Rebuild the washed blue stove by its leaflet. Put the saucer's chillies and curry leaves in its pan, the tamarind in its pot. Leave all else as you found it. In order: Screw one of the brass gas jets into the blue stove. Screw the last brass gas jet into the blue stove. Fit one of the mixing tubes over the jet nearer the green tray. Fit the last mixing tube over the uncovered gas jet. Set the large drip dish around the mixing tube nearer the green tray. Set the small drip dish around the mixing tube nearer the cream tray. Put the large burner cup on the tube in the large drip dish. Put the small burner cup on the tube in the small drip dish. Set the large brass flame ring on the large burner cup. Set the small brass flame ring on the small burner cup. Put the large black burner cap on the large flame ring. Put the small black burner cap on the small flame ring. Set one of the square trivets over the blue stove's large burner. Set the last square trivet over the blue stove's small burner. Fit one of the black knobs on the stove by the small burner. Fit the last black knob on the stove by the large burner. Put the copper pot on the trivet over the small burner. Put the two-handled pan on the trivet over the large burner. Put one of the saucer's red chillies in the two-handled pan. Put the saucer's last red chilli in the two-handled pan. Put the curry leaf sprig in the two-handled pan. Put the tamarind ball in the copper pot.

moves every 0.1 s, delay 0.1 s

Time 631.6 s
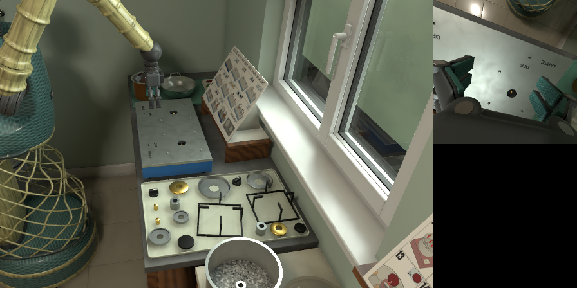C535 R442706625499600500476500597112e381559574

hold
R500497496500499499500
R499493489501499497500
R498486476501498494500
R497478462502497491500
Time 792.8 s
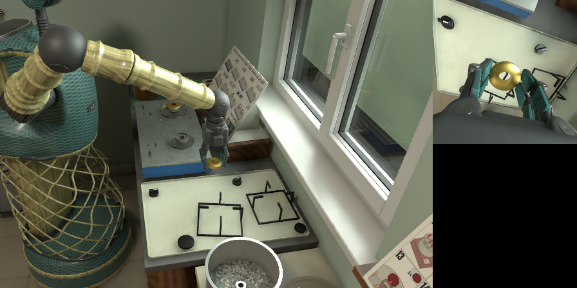C535 R507705523501600500598499521057e410592481

R470498559e500481523
R470498559e501482526
R470498558e502483527
R470498558e502483529
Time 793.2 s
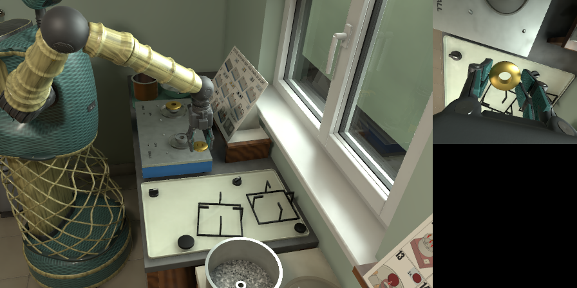C535 R493704550501600500598499521057e410581494

R470498557e503483531
R471500557e504485533
R472503554e506487533
R478514543
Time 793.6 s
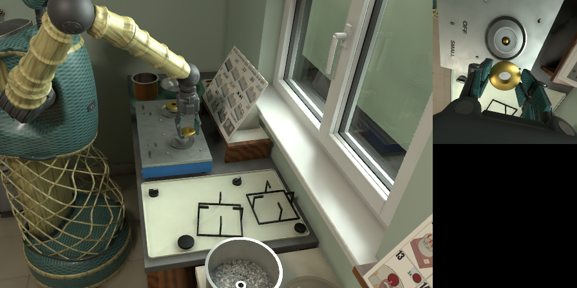C535 R482704571501600499598499521057e410575505

R486522529
R493524515
R497520506
R499511502e507506500
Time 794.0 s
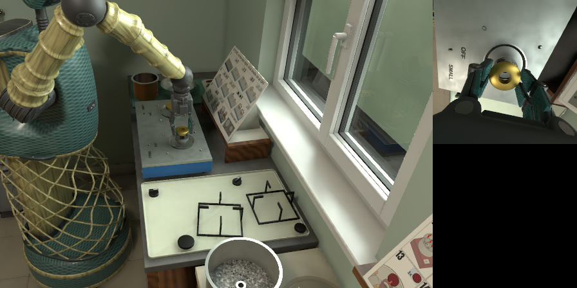C535 R477714581500600500598500521057e416574517

Re503504497
R500500500
hold
hold
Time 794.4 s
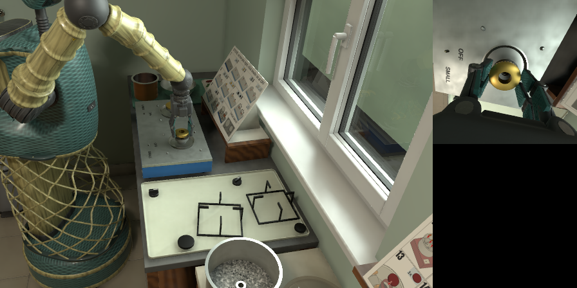C535 R477715581500600500598500521057e417575516

hold
R500500500
R500502501
R500504501
R500505501
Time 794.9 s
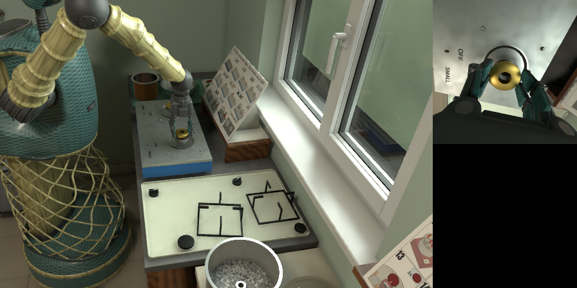C535 R477715582500600500598500521057e418575517

R500505501
R500505500
R500505500
R500505500
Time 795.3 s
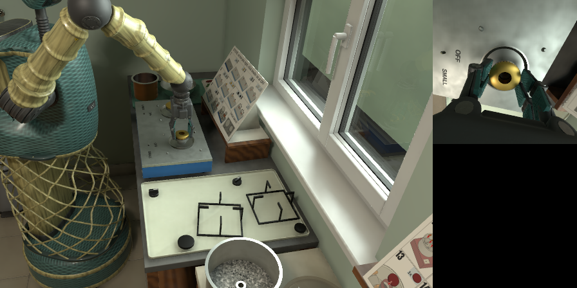C535 R477718582500600500598500521057e419576518

R500504500
R500499500
hold
hold
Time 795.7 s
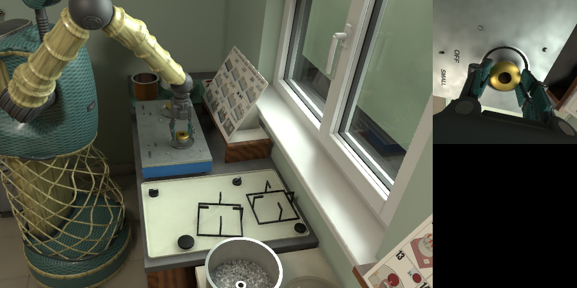C535 R477718582500600500598500521057e419576518

hold
hold
hold
R500500501500500500513
hold
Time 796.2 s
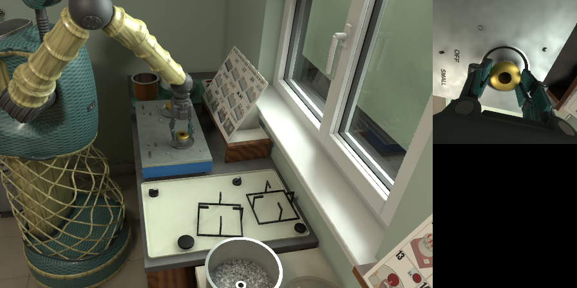C535 R477718582500600500598500521057e419576518

hold
hold
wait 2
R500491500
R500481498
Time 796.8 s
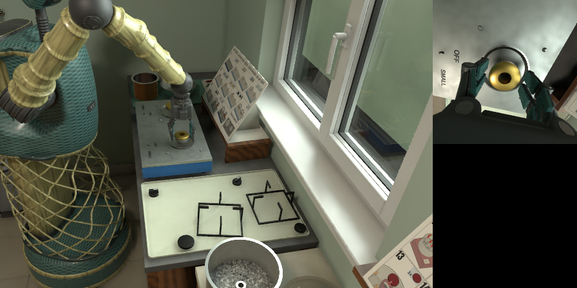C535 R477718582500600500598500521070e418576518

R500471491e482492482
R501467482500500500506e478494473
R503479464e479499466
R505496449e482505462
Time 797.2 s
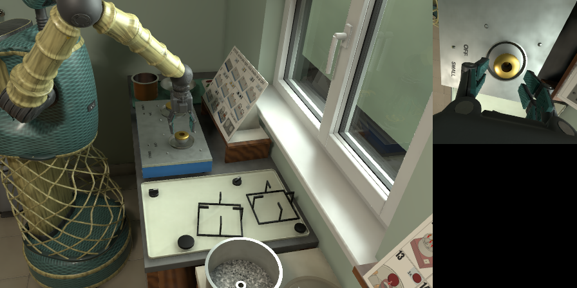C535 R477707578501600500598499521070e412573512

R506507440e485511459
R506511437e486513460
R506512437e486514462
R506512437e485515463
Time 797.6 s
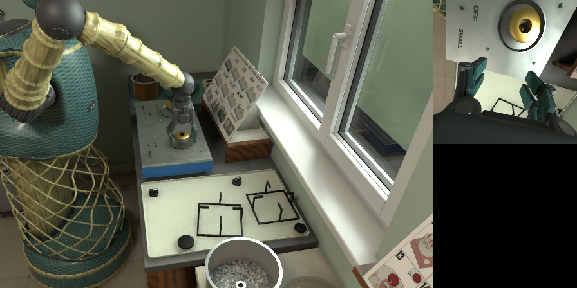C535 R479708554500600501598500521076e405577494

R506512437e485516465
R506513436e485517466
R506513437e486518469
R506512437e486519470
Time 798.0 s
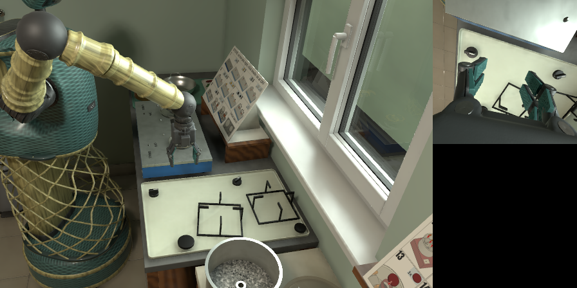C535 R482714527500600501598500521076e398584478

R506512437e486519471
R506512437e486520473
R506512437e487520475
R506512437e488521477
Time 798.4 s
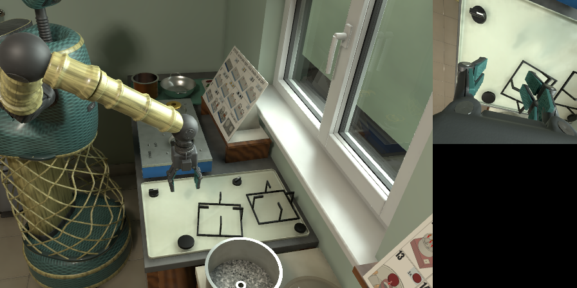C535 R484719500500600501598500521076e392593464

R506513437e490522478
R506516439e493523480
R506523450e500522485
R504530464e507521489
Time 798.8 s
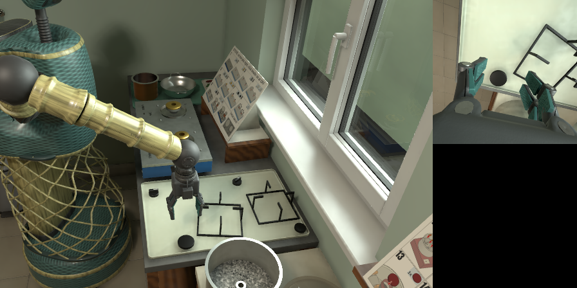C535 R487725473500600502598500521076e387603454

R503529481e509516494
R502522493e509510498
R500511500e506505500
R500502501e502501501
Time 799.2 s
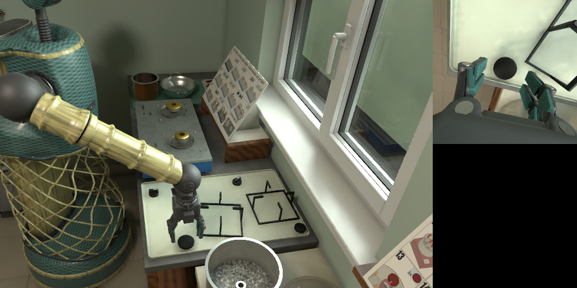C535 R488737463500600501598500521076e390611451

R500499501499500500500e501500501
hold
hold
R500507502
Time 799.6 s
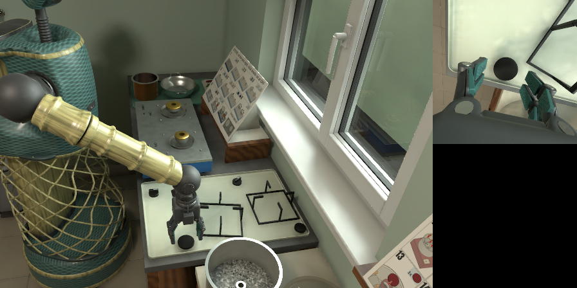C535 R488738463500600500598500521076e390611451

R500514503
R500517503
R500514502
R500508501
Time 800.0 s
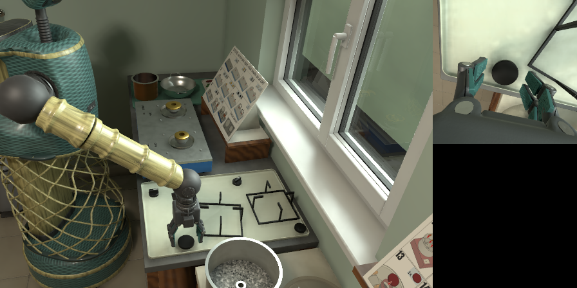C535 R488743463500600500598500521076e393613451

hold
hold
R499500501500501500470
hold
